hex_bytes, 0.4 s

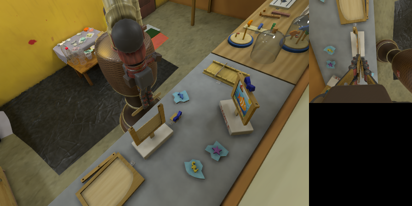R -99 505 396, 0 100 0, -67 0 75, 1. Base. Camera 1577, -11 79 61, 99 13 0

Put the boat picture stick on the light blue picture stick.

94783582B800800800FFF800800800
